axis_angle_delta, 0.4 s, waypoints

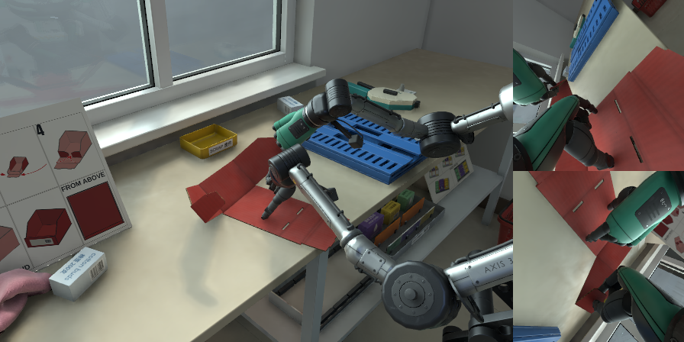R 625 -162 906, 41 -75 -52, 58 66 -48, 0, tips 12 41 122, 17 53 124, 7 45 63, -10 43 56, -22 42 51. L 604 -14 815, 41 -3 -91, 4 100 -1, 57, tips 11 3 124, 14 -95 126, 6 -44 72, -10 -41 64, -21 -39 58. Base. Camera 333 792 1410, 32 -80 -51, -93 -37 0

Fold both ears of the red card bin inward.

right position: -2.0 0.3 -1.9; rotation: 0.80 0.07 -0.59 14.4; thumb: 0.8 2.2 -1.0; index: 0.5 -2.3 -1.2; ring: 0.0 -0.1 0.0; little: 0.0 0.0 0.0
left position: 0.0 0.0 -0.7; rotation: 0.39 0.92 0.10 0.5; gripper: 4.0; thumb: 0.3 -0.5 0.1; index: 0.1 0.4 0.0; middle: 0.0 0.0 -0.4; ring: 0.0 -0.1 -0.4; little: 0.1 -0.1 -0.3
base: 0.0 0.0 0.0
